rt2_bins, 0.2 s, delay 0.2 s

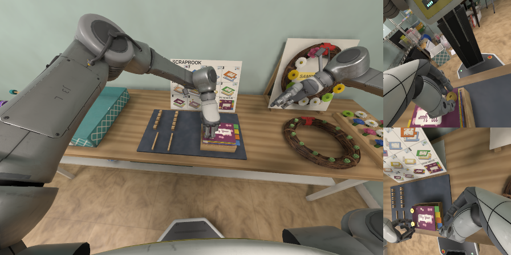R 545 -375 236, -38 86 -35, 57 -8 -82, 5, tips 16 35 135, 17 66 135, 7 47 80, -11 44 71. L 510 -93 110, 1 1 -100, 98 21 1, 20, tips 16 -33 133, 25 -69 135, 7 -69 135, -11 -44 67. Base. Head -3 48. Camera 135 -8 566, 67 -3 -75, -5 -100 0

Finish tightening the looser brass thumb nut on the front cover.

0 128 128 128 128 128 128 242 128 128 128 128 128 128 128 128 128 128 128 128 128 128 127 127 129 213 194 128 128 128 128 127 129 128 128 128 128 128 129 128 128 128 128 128
